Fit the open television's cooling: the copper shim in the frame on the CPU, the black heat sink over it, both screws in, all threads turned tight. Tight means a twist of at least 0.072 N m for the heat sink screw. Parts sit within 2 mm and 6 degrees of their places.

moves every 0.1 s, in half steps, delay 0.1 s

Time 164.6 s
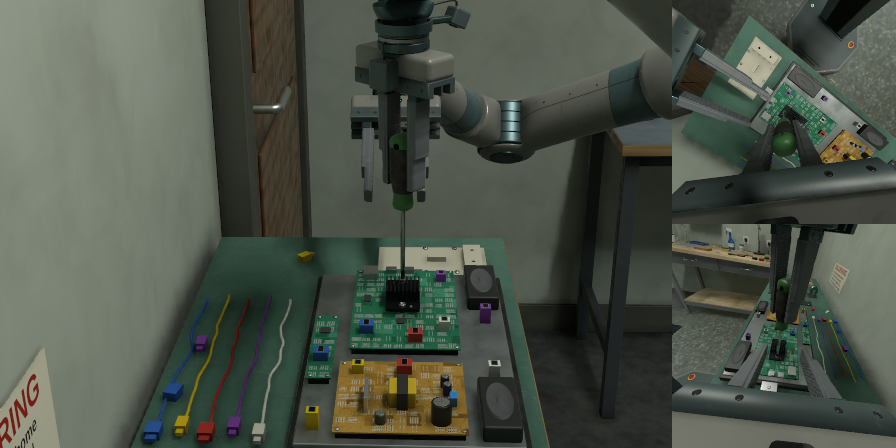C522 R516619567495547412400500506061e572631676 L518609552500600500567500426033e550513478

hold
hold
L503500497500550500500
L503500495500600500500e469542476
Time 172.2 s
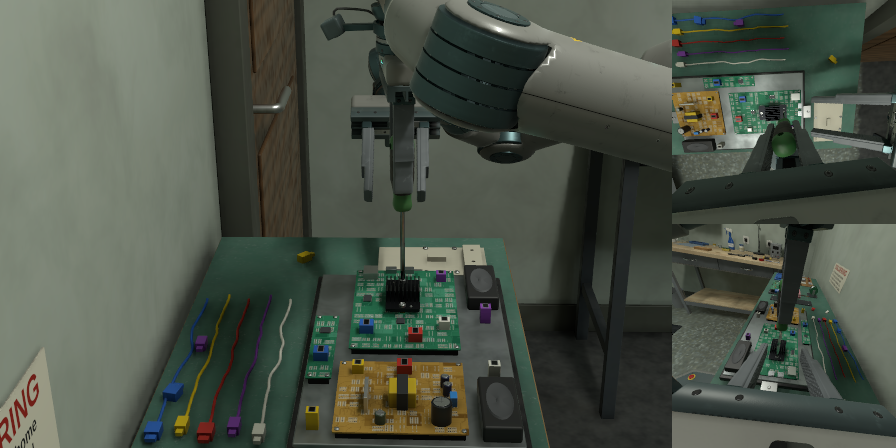C522 R516619567495547412400500506061e572631676 L517610552500600500507500600033e531550468

L502502499498650500500e486540505
L502498499498616500500
L503494497
L501492496498494500500
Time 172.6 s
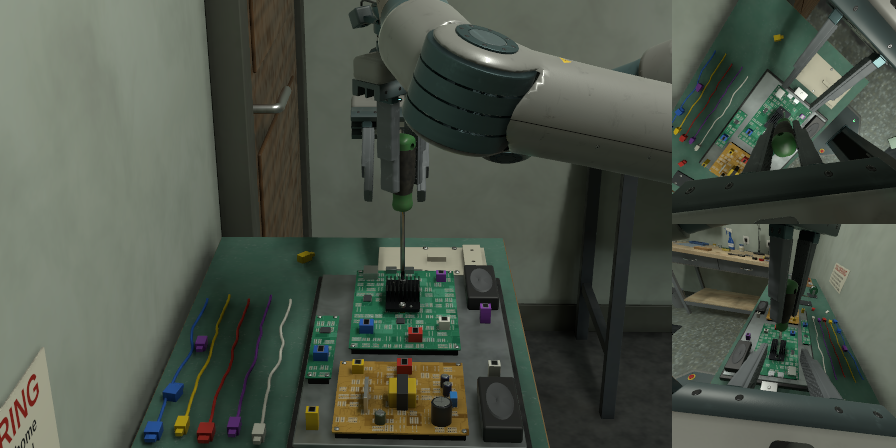C522 R516619567495547412400500506061e572631676 L518610552500600500577500564033e529556469

L501492494498426500500e506480499
L501494494500378502500e511466497
L501496494500354502500
L501498496500346502500
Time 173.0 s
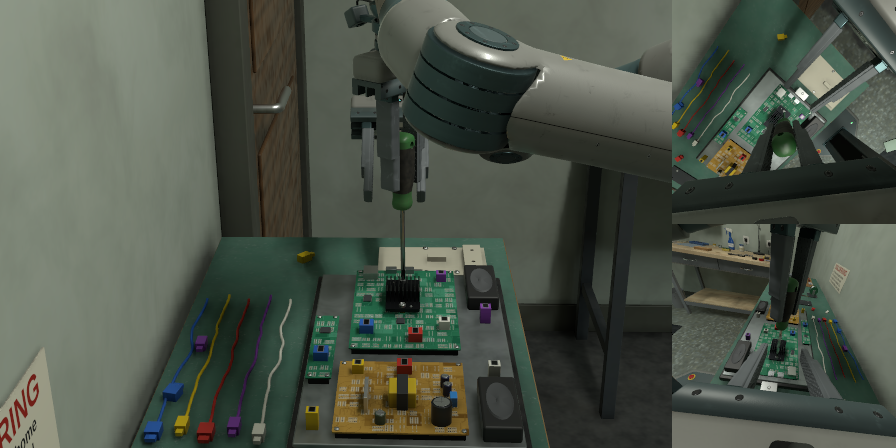C522 R516619567495547412400500506061e572631676 L518609552501600500561500579033e530554469

L501498496500342502500e513464497
L503498497500340502500
L503498495500340502500e517456498
L505498495500340500500
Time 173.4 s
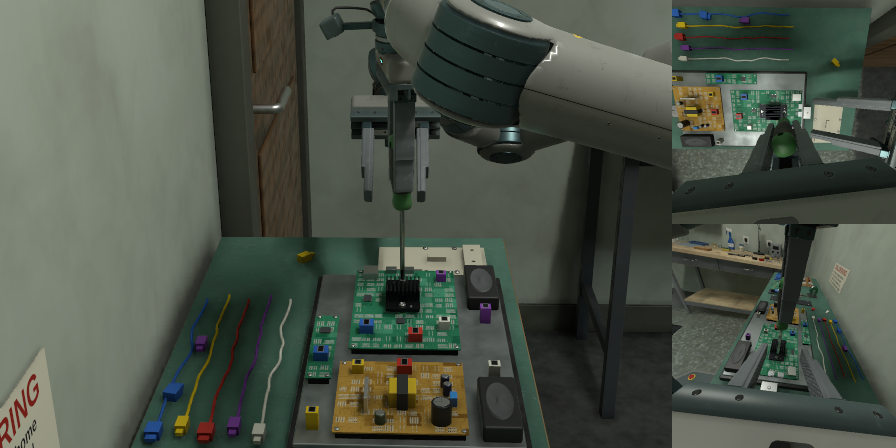C522 R516619567495547412400500506061e572631676 L517609551500600500479500598033e532548468

L503496495500340500500e518456502
L505496497500340500500
L504498499500340502500e521454507
L506498499500340502500
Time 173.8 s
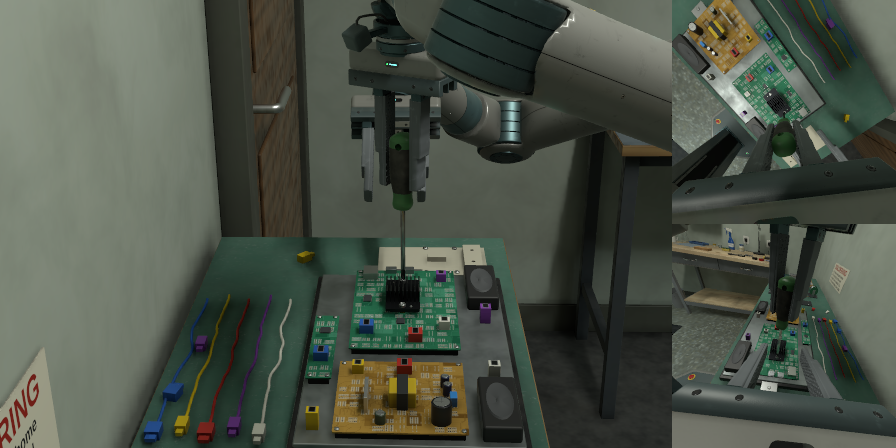C522 R516619567495547412400500506061e572631676 L518609551500600500411500546033e535540468

L504498499500340502500e522452511
L504496499500340500500
L504496499500340500500e525448516
L504498501500340502500
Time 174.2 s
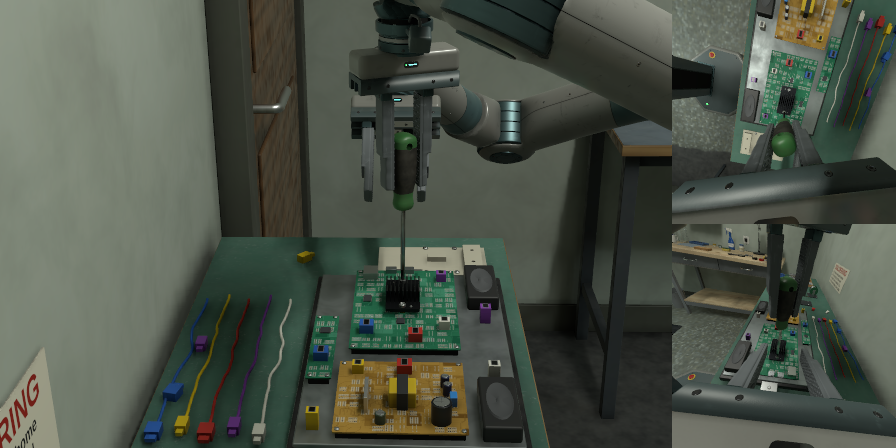C522 R516619567495547412400500506061e572631676 L518609551500600500409500460033e538533469

L504498501500340502500e531444524
L504498501500340502500
L502498500500340502500e534444529
L502498500500340502500
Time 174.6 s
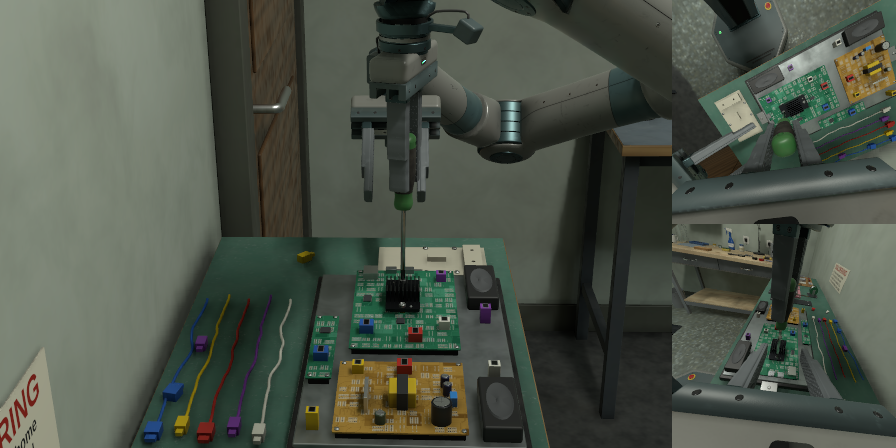C522 R516619567495547412400500506061e572631676 L519609552500600499474500404033e543524472

L500498500500340502500e538444538
L500500500500374502500
L500506498500422502500
hold
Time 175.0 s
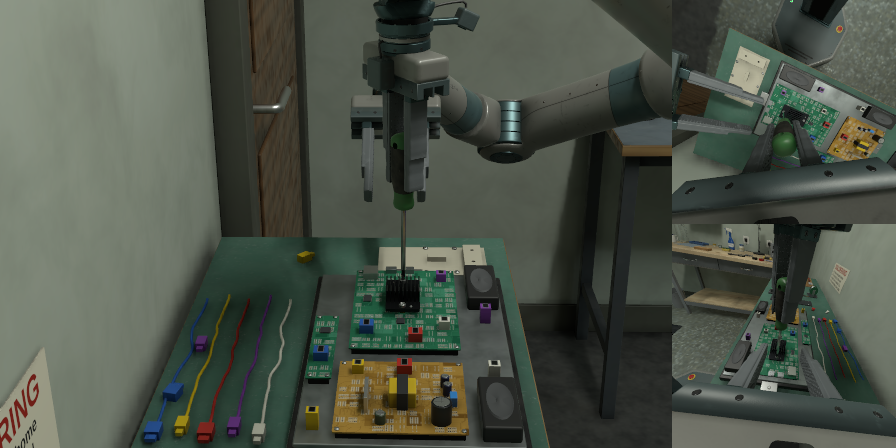C522 R516619567495547412400500506061e572631676 L518609552500600500556500417033e549515477

hold
hold
hold
L503502497498550500500e483522492
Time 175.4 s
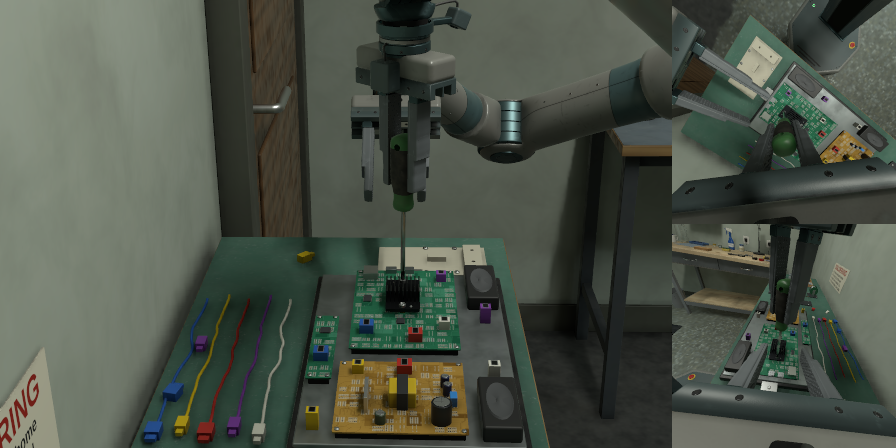C522 R516619567495547412400500506061e572631676 L518610552500600500568500426033e550513478

L503502497498600500500
L501502494498640500500e460556470
L501502494500656498500
L502502492500660498500e458564467
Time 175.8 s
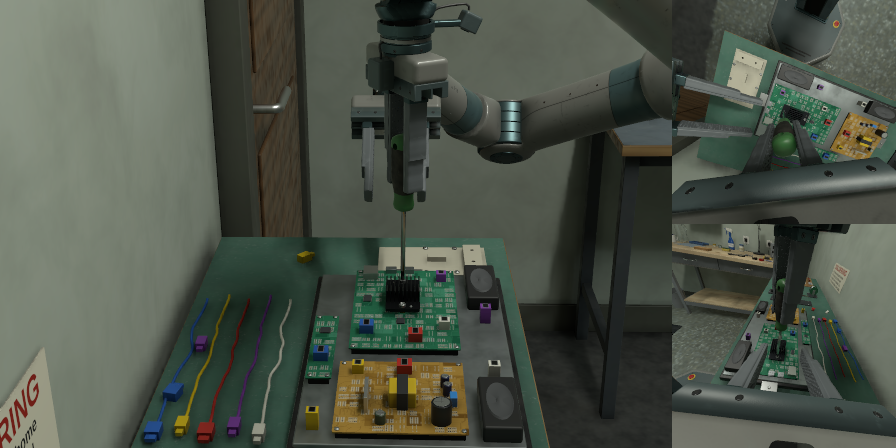C522 R516619567495547412400500506061e572631676 L519610552500600499534499406033e547517476

L502502492500662498500e461564472
L501502494500662498500e464562477
L499502494499664498500
L499504496498662500500e466562486
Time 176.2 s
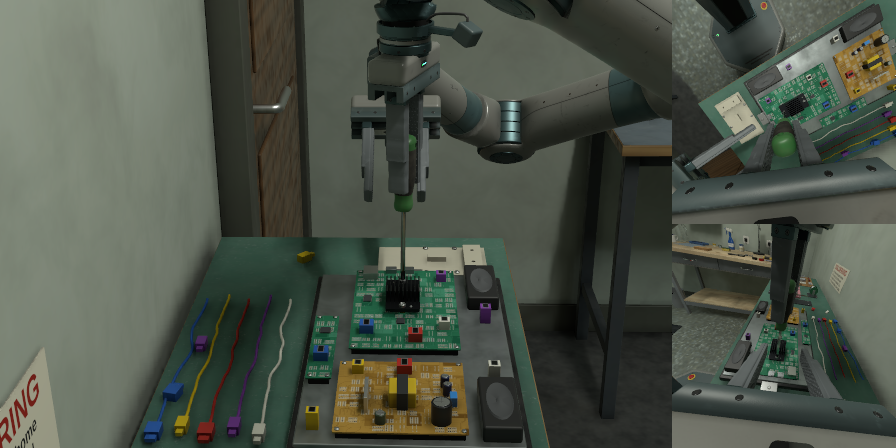C522 R516619567495547412400500506061e572631676 L518610552500600500449500414033e542527471

L499504496500662498500
L499504496500662498500e472556489
L499504496500662498500
L499504498500662498500e476552496
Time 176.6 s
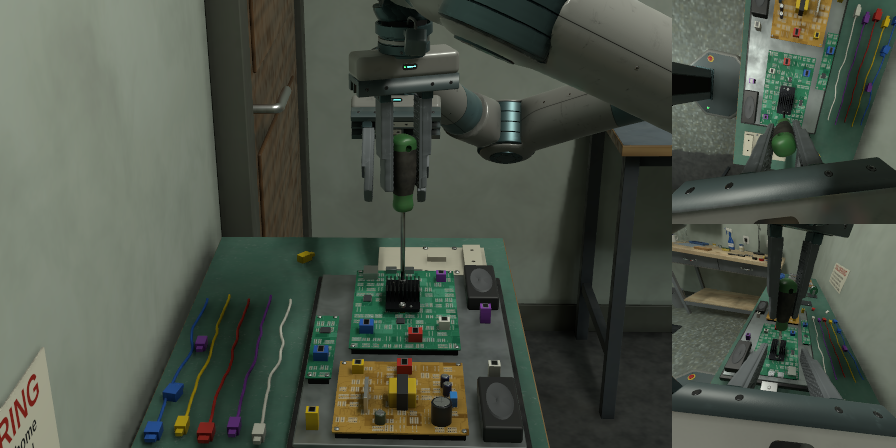C522 R516619567495547412400500506061e572631676 L518610551500600500401500486033e537536469

L500504498500662500500
L500504498500662500500
L500504498500662500500e479550501
L500504498499662498500
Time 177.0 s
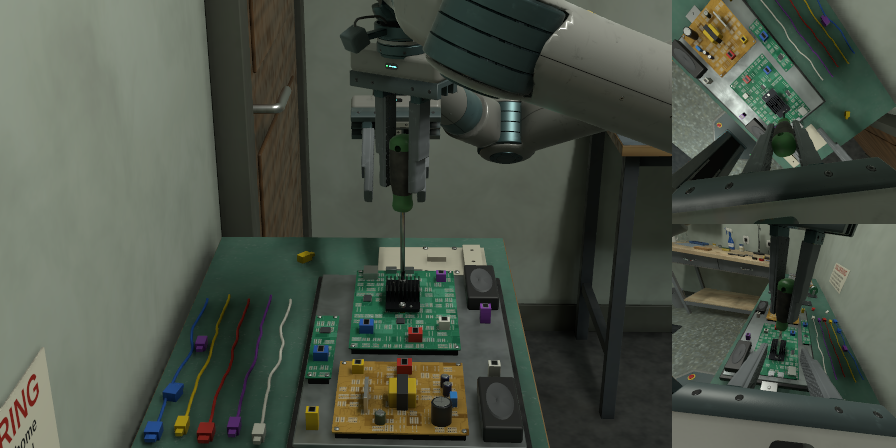C522 R516619567495547412400500506061e572631676 L518610551500600500427500568033e534543468

L500504498499662498500
L500504498499660498500e482546506
L502504499499658498500
L502504499499656498500e486538507
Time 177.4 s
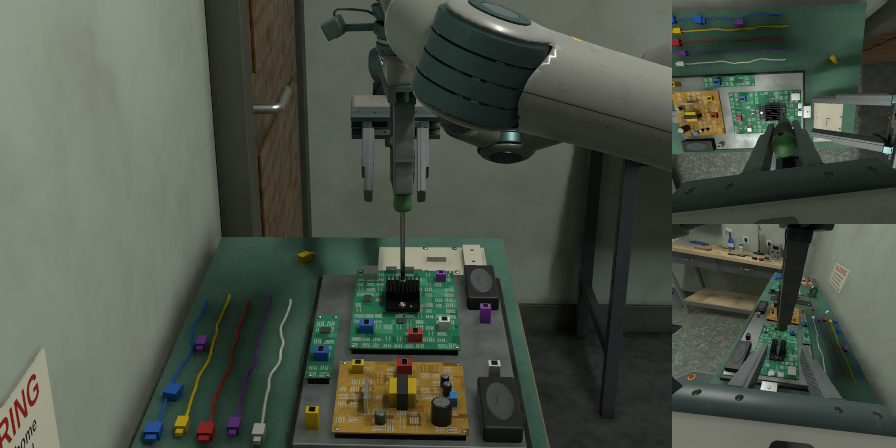C522 R516619567495547412400500506061e572631676 L518610552500600500507500600033e531550468

L502504499498652500500
L502500499498616500500
L503494497
L501492496500494500500
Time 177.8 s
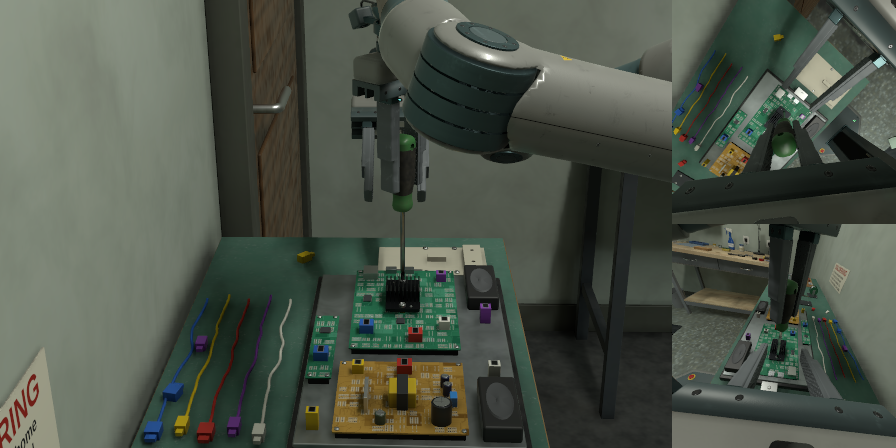C522 R516619567495547412400500506061e572631676 L518610552500600500577500564033e529555469

L501492494500428500500e507480498
L501494494500380502500e511468497
L501496494500354502500
L501498496500344502500e511468497
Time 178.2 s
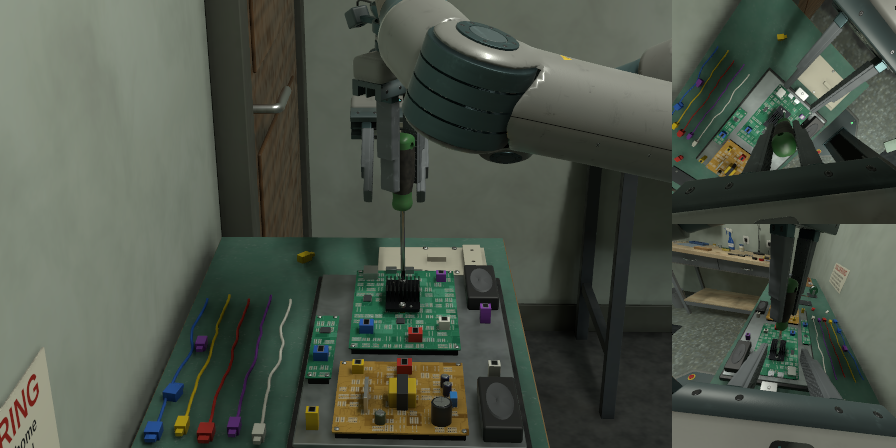C522 R516619567495547412400500506061e572631676 L518609552500600500561500579033e530553469

L501498494500342502500e513464497
L501498496500340502500
L503498495500340502500e516458500
L505498495500340500500
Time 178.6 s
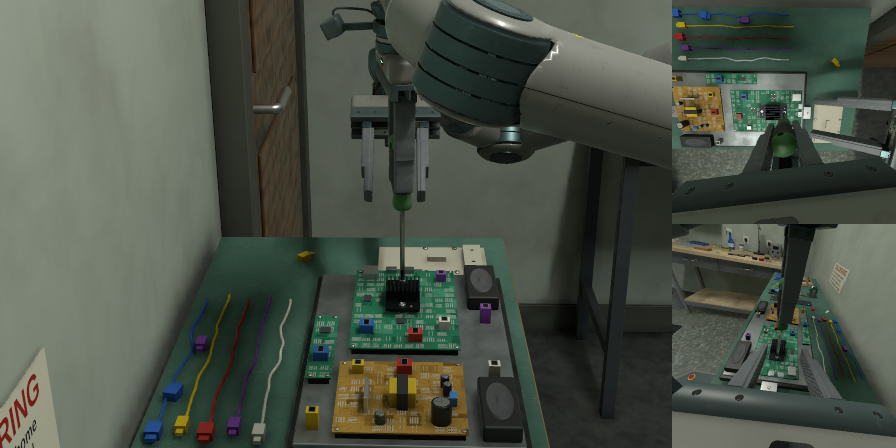C522 R516619567495547412400500506061e572631676 L517609551500600500479500598033e532548468

L505498495500340500500e518456502
L505496497500340500500
L505496497498340501500e520452509
L504498499498340501500
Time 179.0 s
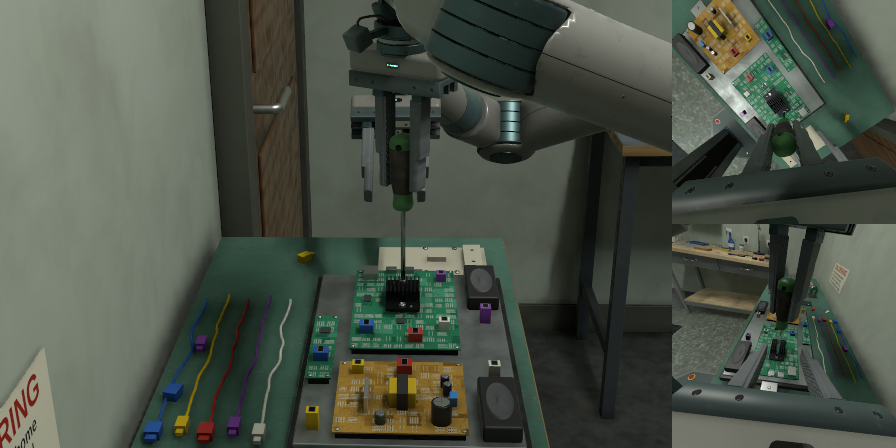C522 R516619567495547412400500506061e572631676 L518609551500600500411500546033e535541468

L504498499500340502500e522450511
L504498499500340502500
L504498499500340502500e527448515
L504498499500340500500
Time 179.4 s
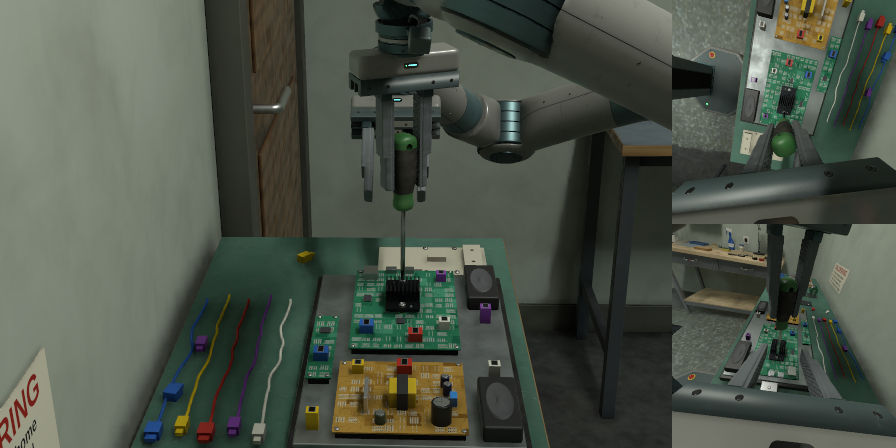C522 R516619567495547412400500506061e572631676 L518609551500600500409500460033e538532469

L504498501500340500500e532446522
L502496500500340502500
L502496500500340502500e536442531
L502498500500340502500
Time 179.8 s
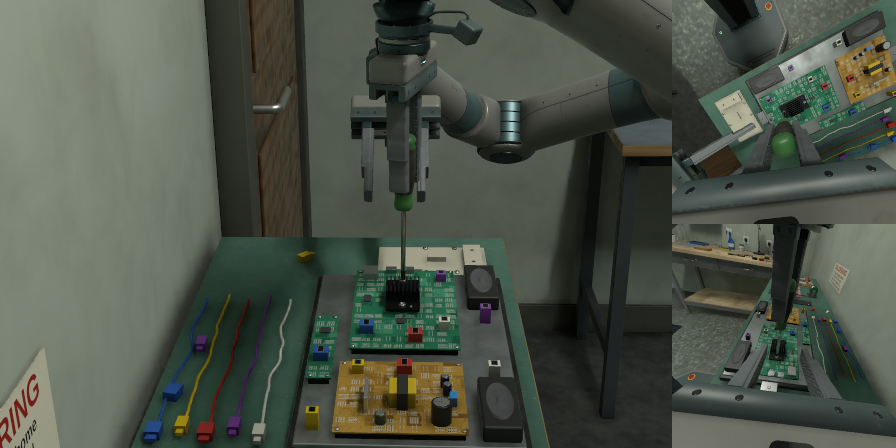C522 R516619567495547412400500506061e572631676 L519609552501600500474500403033e544524472

L502498500500340502500e538444538
L500502500500374502500
L500506498500424502500
L500506498500466502500
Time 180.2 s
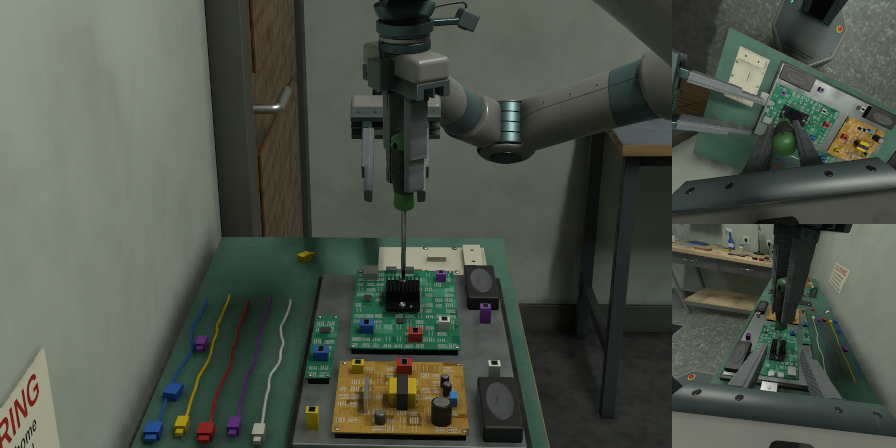C522 R516619567495547412400500506061e572631676 L519609552500600500556500417033e550515477

hold
hold
hold
hold
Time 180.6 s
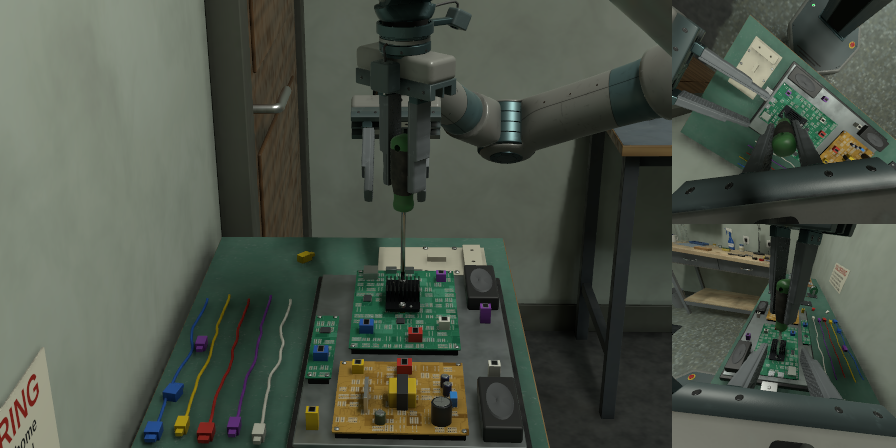C522 R516619567495547412400500506061e572631676 L518610552500600500568500426033e551513478

L501504496498528500500
L501504496498556500500e480524491
L501504496498578500500
L501504494500586500500
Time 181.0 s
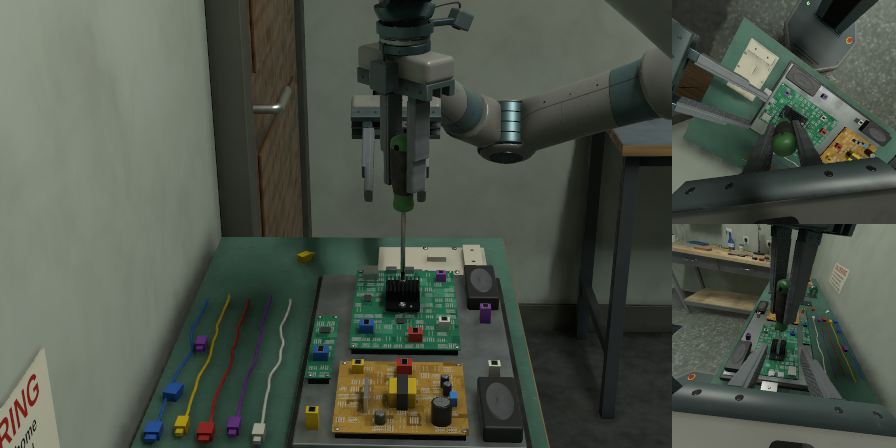C522 R516619567495547412400500506061e572631676 L518610552500600500559500419033e550515478

L501504494500588500500e474538481
L501504494500590500500
L501504496500590500500
L501504496500590500500e475538486
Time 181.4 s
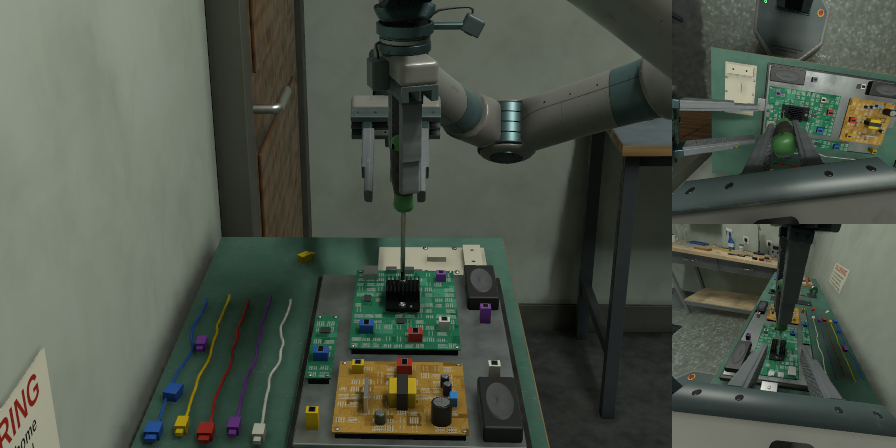C522 R516619567495547412400500506061e572631676 L518610552500600500516500401033e546519475

L501504496500590500500
L501502496500586500500
L501502496500564500500
hold
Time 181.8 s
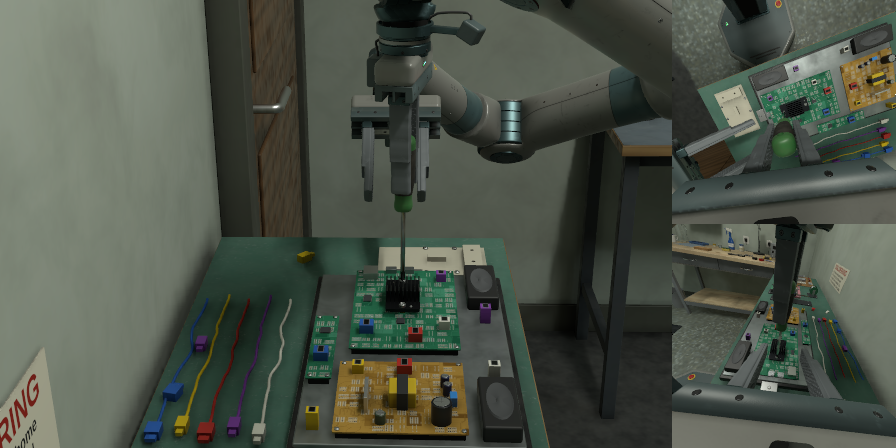C522 R516619567495547412400500506061e572631676 L518610552500600500469500405033e543525472

hold
hold
hold
hold
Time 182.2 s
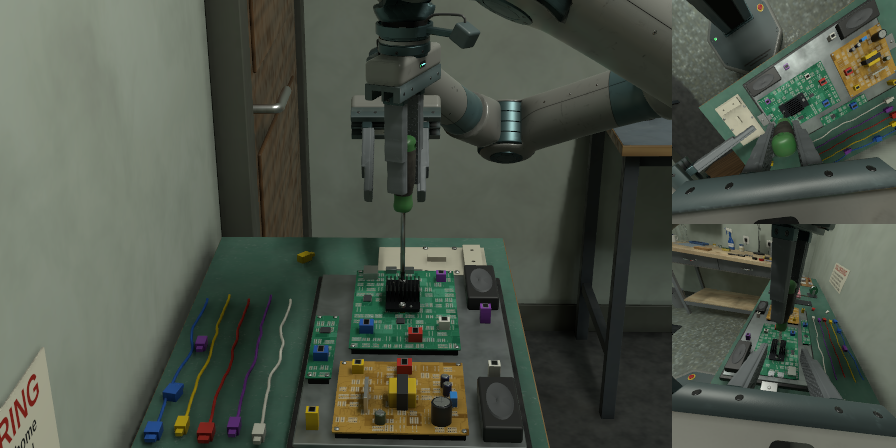C522 R516619567495547412400500506061e572631676 L518610552500600500454500411033e542527471

L503502497500546500500e490518498
L501504496500590500500
L501504496500626500500e476546490
L499504496499640498500
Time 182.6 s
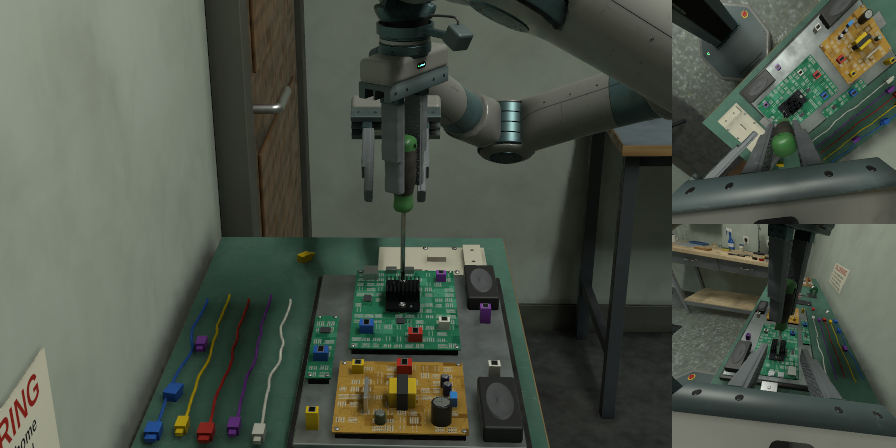C522 R516619567495547412400500506061e572631676 L518610552500600500432500426033e541528471

L499504496500644498500e472552489
L499504496500646498500
L499504496500646498500e475550492
L500504498500640500500
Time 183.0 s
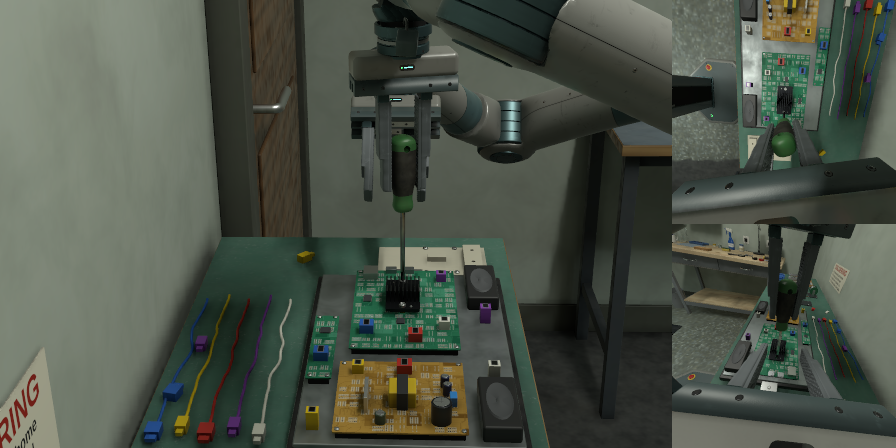C522 R516619567495547412400500506061e572631676 L518610551500600500400500496033e537535469

L500504498500602500500
hold
hold
L501504496500510500500
